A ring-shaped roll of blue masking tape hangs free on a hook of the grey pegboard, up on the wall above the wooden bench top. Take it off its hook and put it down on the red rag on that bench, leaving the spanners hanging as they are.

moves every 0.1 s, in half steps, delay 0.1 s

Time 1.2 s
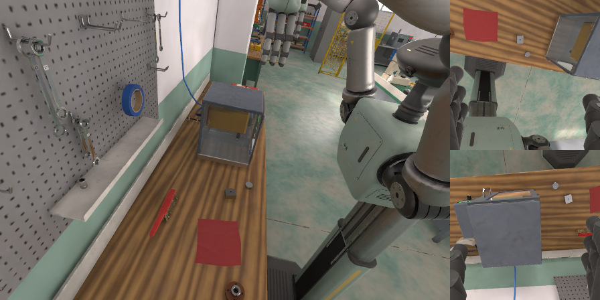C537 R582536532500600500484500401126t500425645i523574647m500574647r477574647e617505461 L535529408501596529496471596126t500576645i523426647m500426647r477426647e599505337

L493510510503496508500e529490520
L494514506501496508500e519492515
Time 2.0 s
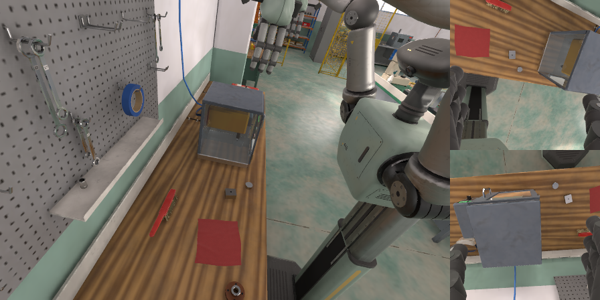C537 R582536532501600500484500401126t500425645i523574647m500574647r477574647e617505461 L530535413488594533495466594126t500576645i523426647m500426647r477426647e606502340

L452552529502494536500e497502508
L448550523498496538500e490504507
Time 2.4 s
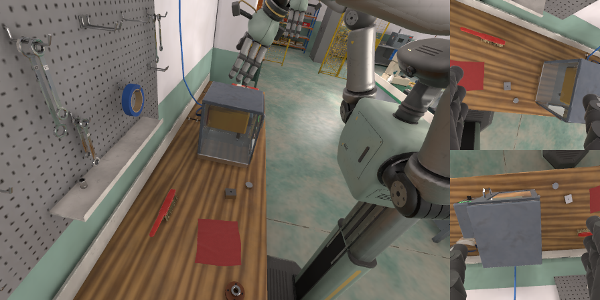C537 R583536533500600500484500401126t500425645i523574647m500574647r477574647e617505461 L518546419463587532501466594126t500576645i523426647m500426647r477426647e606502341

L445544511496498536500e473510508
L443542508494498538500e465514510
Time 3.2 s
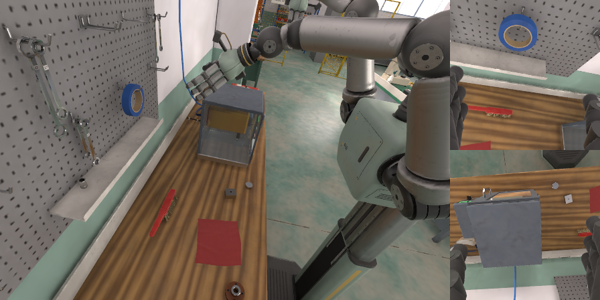C537 R582536533500600500484500401126t500425645i523574647m500574647r477574647e617505461 L491565424422558524516482597126t500576645i523426647m500426647r477426647e591510345

L438544504492500536500e433552516
L438546504494500538500e431560518
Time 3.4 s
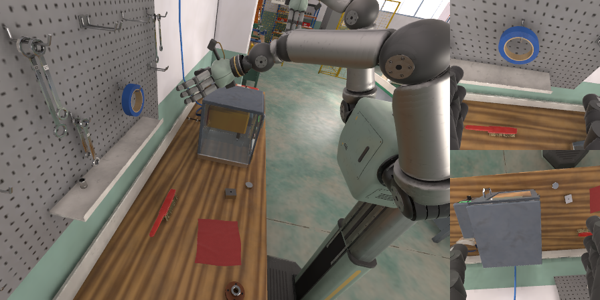C537 R582536532500600500484500401126t500425645i523574647m500574647r477574647e617505461 L483570425415549522518487598126t500576645i523426647m500426647r477426647e584514346

L437550506494500538500e427572517
L439552506496498536500e425584515
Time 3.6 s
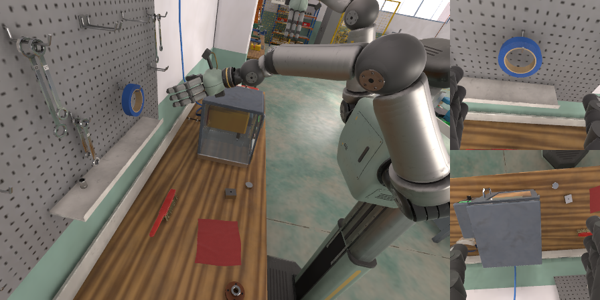C537 R582536532500600500484500401126t500425645i523574647m500574647r477574647e617505461 L476575426409537521519492598126t500576645i523426647m500426647r477426647e576520348

L439558506498496536500e428592522
L443556506498494536500e438594528
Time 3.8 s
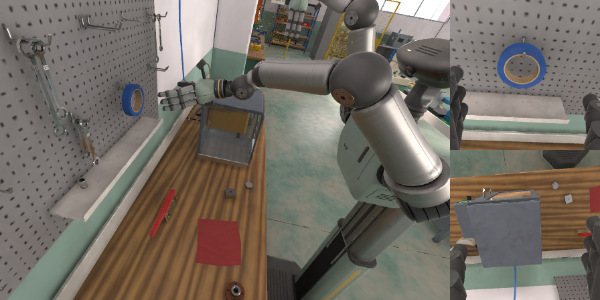C537 R582536532500600500484500401126t500425645i523574647m500574647r477574647e617505461 L468581427405525519519496598126t500576645i523426647m500426647r477426647e568529349

L454552505500494530500e454582531
L468540504503496522500e470564528
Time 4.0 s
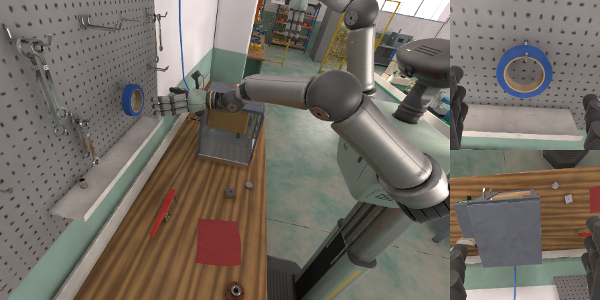C537 R582536532501600500484500401126t500425645i523574647m500574647r477574647e617505461 L462588428402514516516500599126t500576645i523426647m500426647r477426647e562539352

L484520501501498514500e483540517
hold
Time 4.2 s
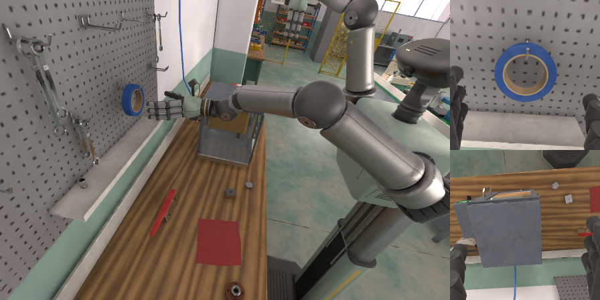C537 R582536533501600500484500401126t500425645i523574647m500574647r477574647e617505461 L458592428401507515515500599126t500576645i523426647m500426647r477426647e558546355

hold
hold
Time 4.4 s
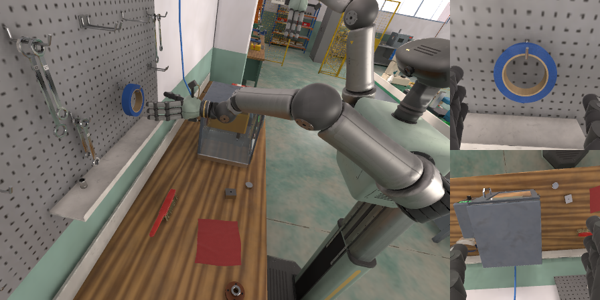C537 R582536533500600500484500401126t500425645i523574647m500574647r477574647e617505461 L458592428401505515515500599126t500576645i523426647m500426647r477426647e558547355

hold
hold
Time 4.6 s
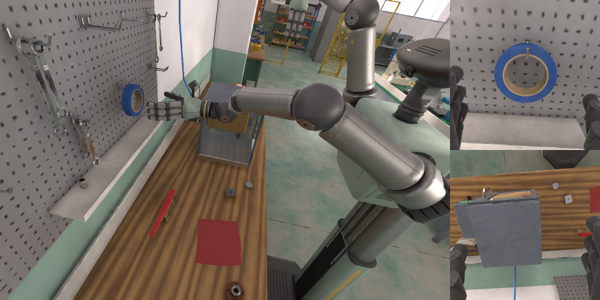C537 R583536532500600500484500401126t500425645i523574647m500574647r477574647e617505461 L458591428401505515515500599126t500576645i523426647m500426647r477426647e558547355

hold
L504498496
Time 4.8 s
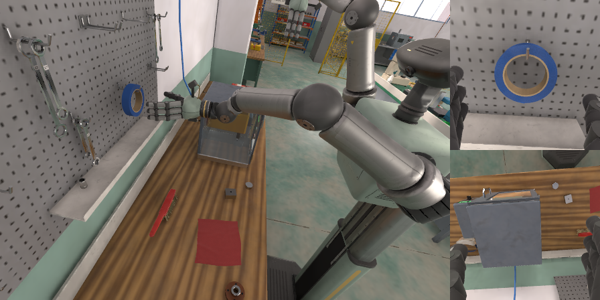C537 R582536532500600500484500401126t500425645i523574647m500574647r477574647e617505461 L458591428401505515515500599126t500576645i523426647m500426647r477426647e558547355

hold
L504496494
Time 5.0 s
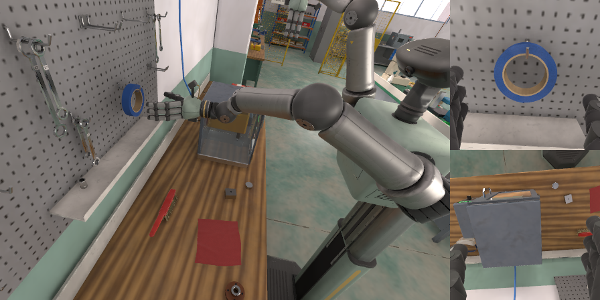C537 R582536533501600500484500401126t500425645i523574647m500574647r477574647e617505461 L458592428401505515515500599126t500576645i523426647m500426647r477426647e558547355

hold
hold
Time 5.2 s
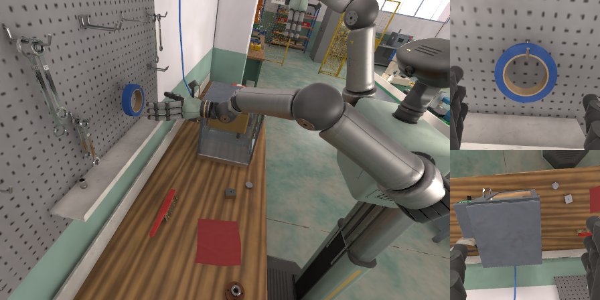C537 R582536532500600500484500401126t500425645i523574647m500574647r477574647e617505461 L458591428401505515515500599126t500576645i523426647m500426647r477426647e558547355

L486502499t500499500i500501500m500501500r500501500e490520503
L468506504t500494502i500503501m500503501r500503501e486534505
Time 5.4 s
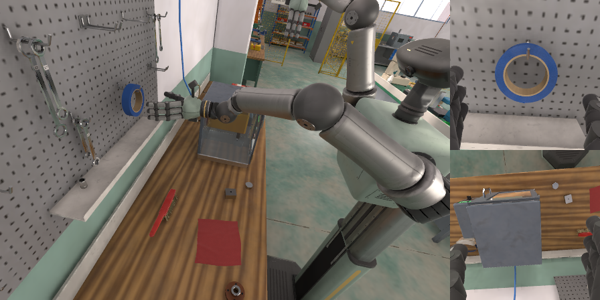C537 R583536532500600500484500401126t500425645i523574647m500574647r477574647e617505461 L458591428401505515515500599126t500576645i523426647m500426647r477426647e558547355

L449510507502500500500t500499500i500501500m500501500r500501500e485542513
L437510510t500496502i500502501m500502501r500502501e485552519
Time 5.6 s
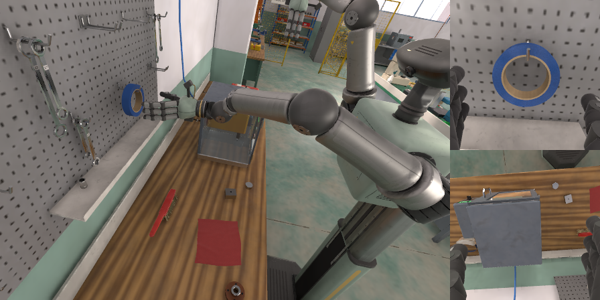C537 R583536532500600500484500401126t500425645i523574647m500574647r477574647e617505461 L453592429401506514515500599126t500573646i523428647m500428647r477428647e556550355

L435508508t500492503i500505502m500505502r500505502e485558519
L445504507t500500499i500501499m500501499r500501499e489554521
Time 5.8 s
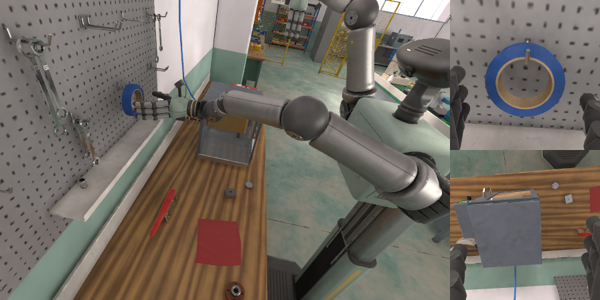C537 R582536533500600500484500401126t500425645i523574647m500574647r477574647e617505461 L445594430401505514514499599126t500572646i523428647m500428647r477428647e555555357

L460500505t500498498i500503499m500503499r500503499e496542524
L476498502t500497498i500505499m500505499r500505499e501530520
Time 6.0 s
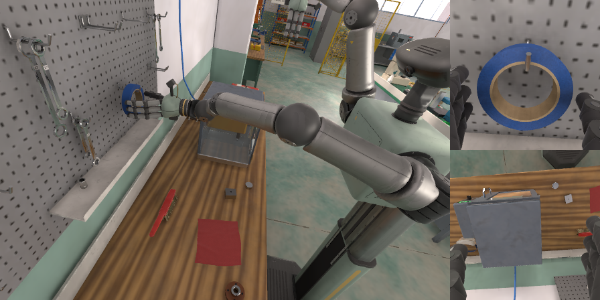C537 R582536533501600500484500401126t500425645i523574647m500574647r477574647e617505461 L439595431401506514514499599121t500569647i523431648m500431648r477431648e553561359

L490498497t500493498i500508499m500508499r500508499
Lt500491499i500510499m500510499r500510499
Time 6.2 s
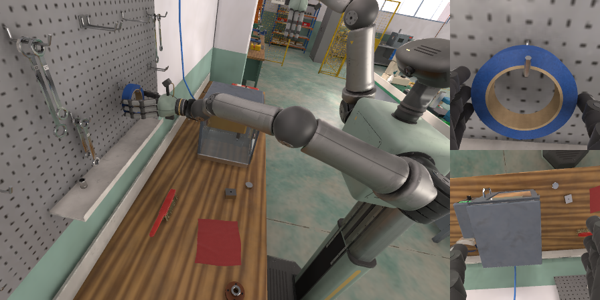C537 R582536533501600500484500401126t500425645i523574647m500574647r477574647e617505461 L436595432401505514514500599115t500567646i523434647m500434647r477434647e553564361

Lt500492500i500510500m500510500r500510500
Lt500500501i500499500m500501501r500499500
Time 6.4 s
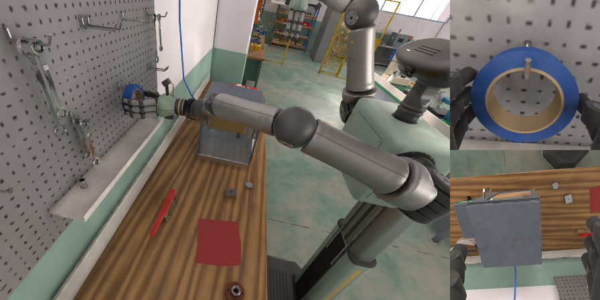C537 R583536532500600500484500401126t500425645i523574647m500574647r477574647e617505461 L436594432401505515515499599108t500564645i523441646m500438646r477441646e553564361

Lt500494503i500500501m500504502r500500501
Lt500486503i500504501m500508502r500504501
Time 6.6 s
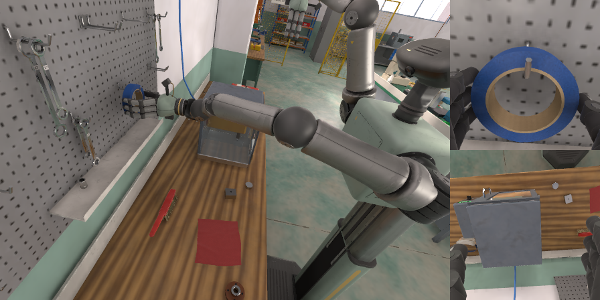C537 R582536532500600500484500401126t500425645i523574647m500574647r477574647e617505461 L436594431401505515515499599109t500565645i523441647m500438646r477441647e553564361

Lt500484503m500509502r500507502
Lt500483501i500509501m500514501r500509501
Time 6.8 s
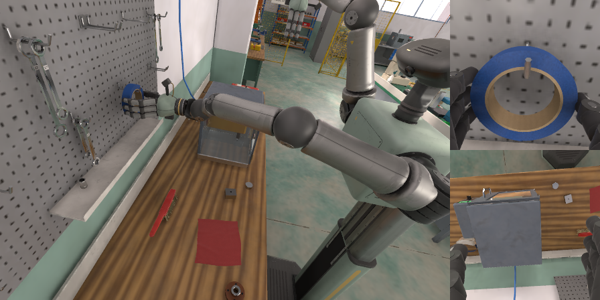C537 R582536532500600500484500401126t500425645i523574647m500574647r477574647e617505461 L436594432401505515515499599107t500562646i523442647m500438647r477442647e553564361

Lt500483501m500515501r500509501
L504498494
hold
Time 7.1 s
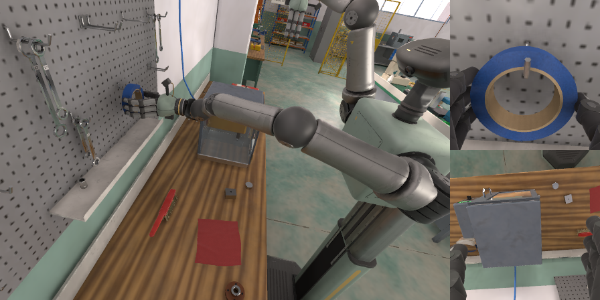C537 R582536533500600500484500401126t500425645i523574647m500574647r477574647e617505461 L436594432401505515515499599106t500562646i523443647m500438647r477443647e553564361

Lm500513501
hold
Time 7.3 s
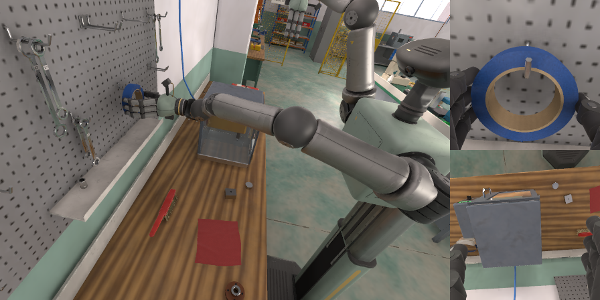C537 R582536532500600500484500401126t500425645i523574647m500574647r477574647e617505461 L436594431401505515515499599106t500562646i523444647m500439646r477443647e553564361

hold
L504482496
L506466494
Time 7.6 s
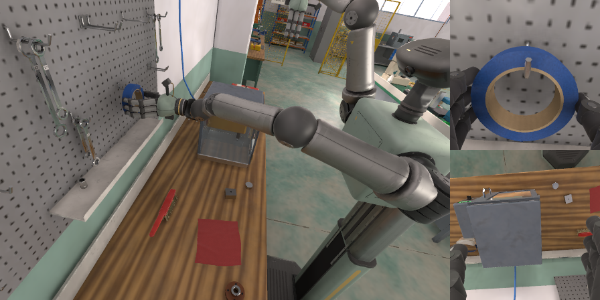C537 R582536533501600500484500401126t500425645i523574647m500574647r477574647e617505461 L436594432401505515515500599106t500562646i523444647m500439646r477443647e553564361

L514456493
L525458492
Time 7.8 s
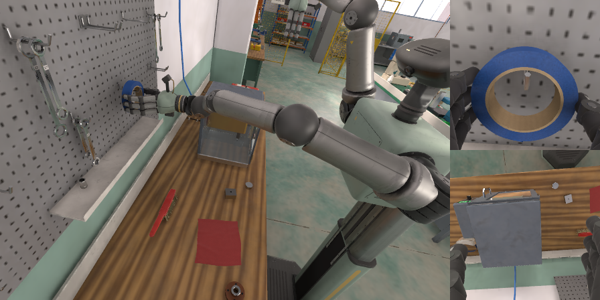C537 R582536532501600500484500401126t500425645i523574647m500574647r477574647e617505461 L437590431401505515515499599106t500562646i523444647m500439646r477443647e553562361

L537470490
L545484489
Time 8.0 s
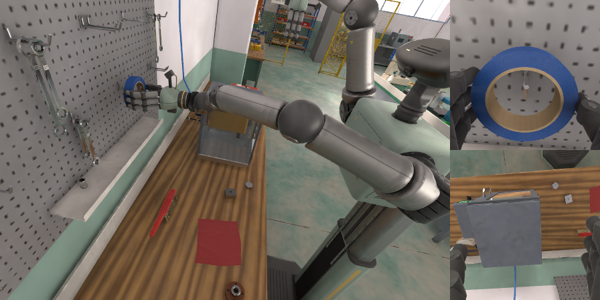C537 R582536532501600500484500401126t500425645i523574647m500574647r477574647e617505461 L440586431401505515515499599106t500562646i523444647m500439646r477443647e554558359

L555492487
L563498486
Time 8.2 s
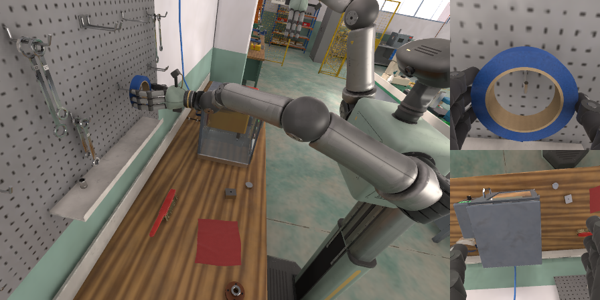C537 R583536532500600500484500401126t500425645i523574647m500574647r477574647e617505461 L445585430401505515515500599106t500562646i523444647m500439646r477443647e554555355

L579504483500500496500
L591512480499500490500
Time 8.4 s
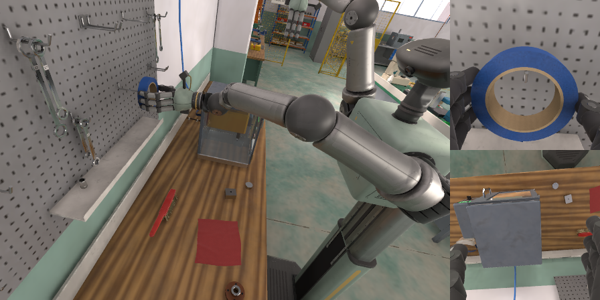C537 R582536532501600500484500401126t500425645i523574647m500574647r477574647e617505461 L453586429401506515515499599106t500562646i523444647m500439646r477443647e555552351

L596526474497500484500
L588542470497500480500
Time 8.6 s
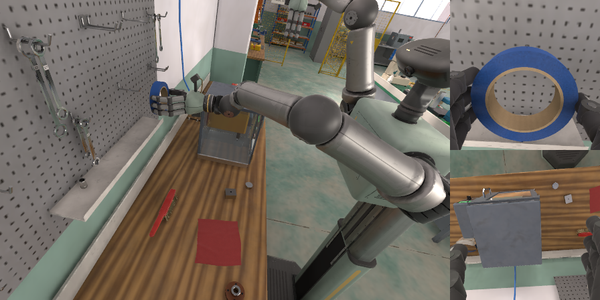C537 R582536532501600500484500401126t500425645i523574647m500574647r477574647e617505461 L463587427402510515515500599106t500562646i523444647m500439646r477443647e555550346

L580556469497498478500
L572564467496498476500
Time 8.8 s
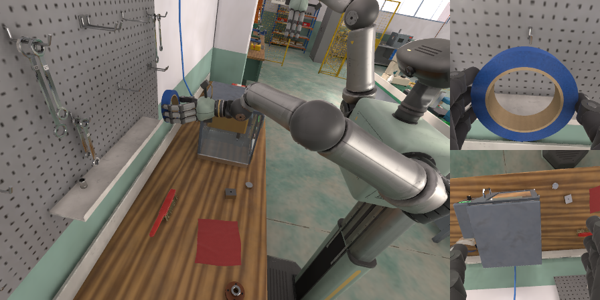C537 R583536532500600500484500401126t500425645i523574647m500574647r477574647e617505461 L472593424403518515516499599106t500562646i523444647m500439646r477443647e554551342

L568572466496498472500
L564574466496500470500
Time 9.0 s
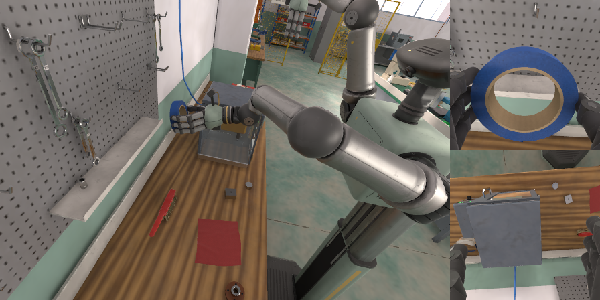C537 R582536532501600500484500401126t500425645i523574647m500574647r477574647e617505461 L480600420405527515515500599106t500562646i523444647m500439646r477443647e553553339

L562578466494500470500e497508488
L560578464494498468500i500507500m500514501e508478499
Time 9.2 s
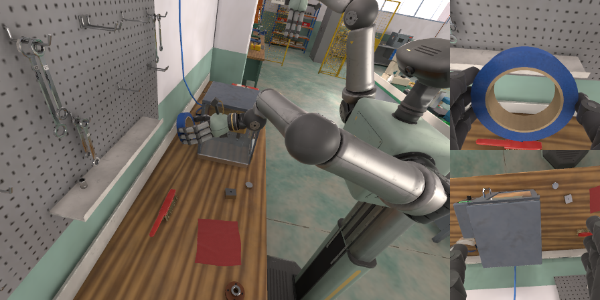C537 R582536533501600500484500401126t500425645i523574647m500574647r477574647e617505461 L487609417409538515516499599106t500562646i523444647m500439646r477443647e552556337

L556580463494498468500e508478499
L554582465494498466500e499502486
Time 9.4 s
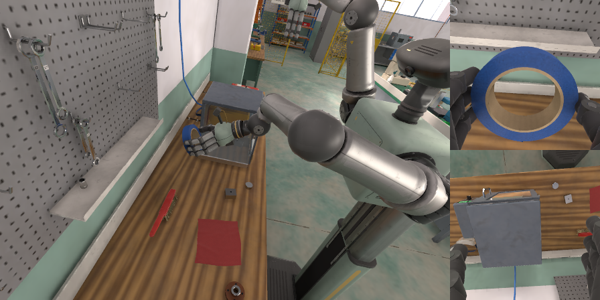C537 R582536532501600500484500401126t500425645i523574647m500574647r477574647e617505461 L493618413414549513515500599106t500562646i523444647m500439646r477443647e553553336

L550584467494500466500e491524479
L548586467494500466500e490532475
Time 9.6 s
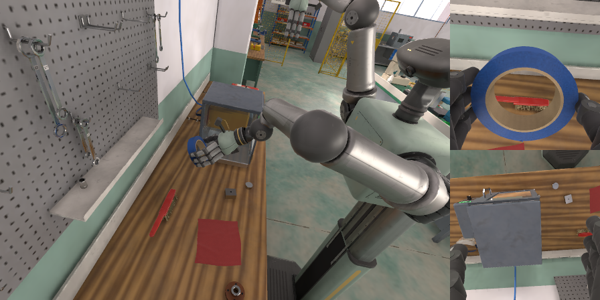C537 R583536533500600500484500401126t500425645i523574647m500574647r477574647e617505461 L499627410421560512515500599106t500562646i523444647m500439646r477443647e553553335

L544584467496500466500e489534477
L544586467494500466500
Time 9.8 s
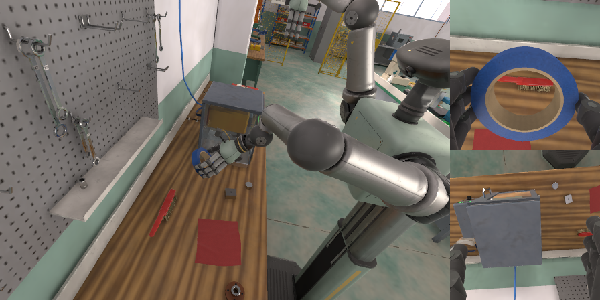C537 R582536532501600500484500401126t500425645i523574647m500574647r477574647e617505461 L504637407429569511515500599106t500562646i523444647m500439646r477443647e552556333

L544586469494500466500
L544586471496500466500
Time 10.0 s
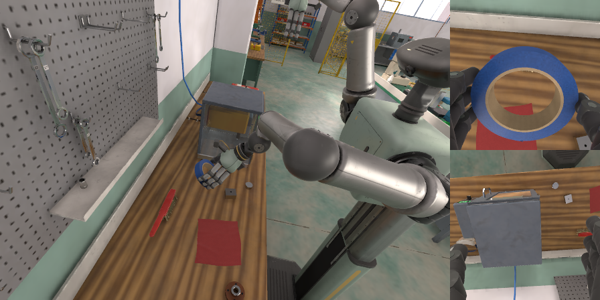C537 R582536532501600500484500401126t500425645i523574647m500574647r477574647e617505461 L508647403439578509515500599106t500562646i523444647m500439646r477443647e551560330

L540586472496500466500
L538590472494500468500
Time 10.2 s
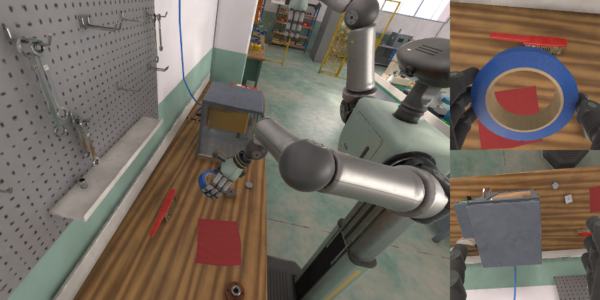C537 R582536532500600500484500401126t500425645i523574647m500574647r477574647e617505461 L513657400449586508515500599106t500562646i523444647m500439646r477443647e550565328

L536592472494500468500
L534594472496500470500
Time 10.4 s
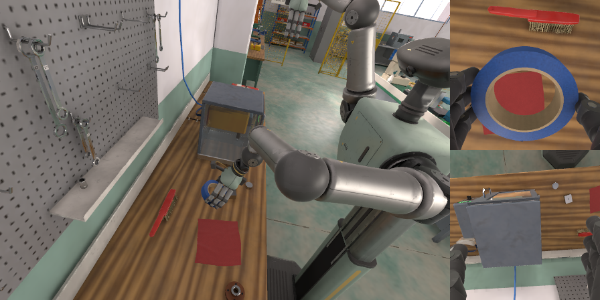C537 R582536532500600500484500401126t500425645i523574647m500574647r477574647e617505461 L517668397460591506515500599106t500562646i523444647m500439646r477443647e549571326

L532594474496500472500
L530592476496500472500
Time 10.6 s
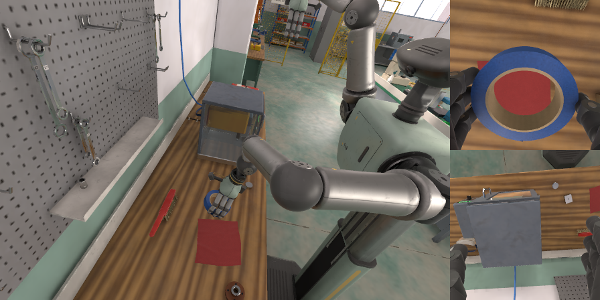C537 R582536532501600500484500401126t500425645i523574647m500574647r477574647e617505461 L521679395471596505515500599106t500562646i523444647m500439646r477443647e548577325

L527594478496500474500
L525594480498500476500
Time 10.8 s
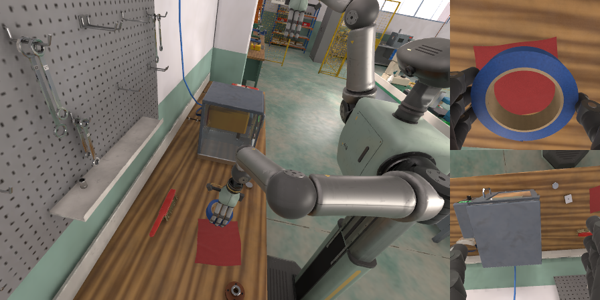C537 R582536532500600500484500401126t500425645i523574647m500574647r477574647e617505461 L524689392482598503515500599106t500562646i523444647m500439646r477443647e548583326

L523596481497500478500m500515502r500507500
L519596483497500482500
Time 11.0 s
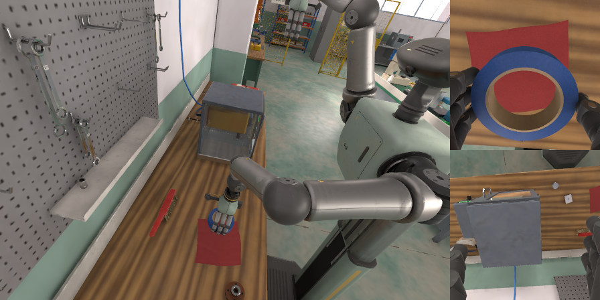C537 R582536532500600500484500401126t500425645i523574647m500574647r477574647e617505461 L526700390491600502515500599106t500562646i523444647m500439646r477443647e548590327

L515588489497502488500
L513582491499502492500
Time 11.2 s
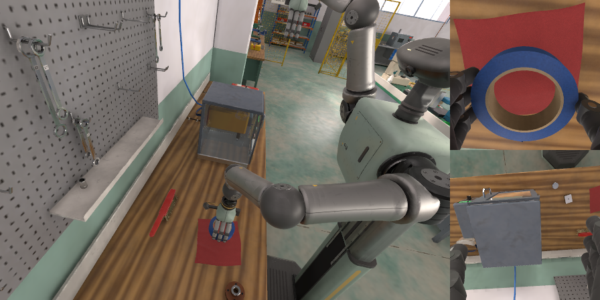C537 R582536532500600500484500401126t500425645i523574647m500574647r477574647e617505461 L528711389498600500515500599106t500562646i523444647m500439646r477443647e548597329

L506558496
L504538496
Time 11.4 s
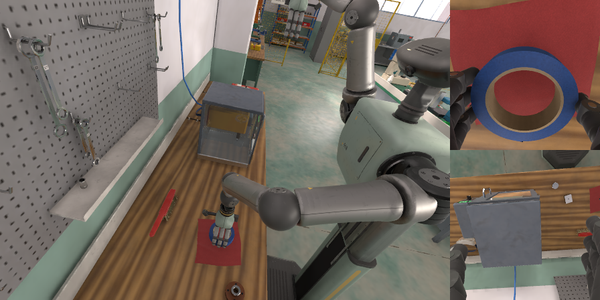C537 R582536532501600500484500401126t500425645i523574647m500574647r477574647e617505461 L529720388501600500516500599106t500562646i523444647m500439646r477443647e549603332

L502516498
hold
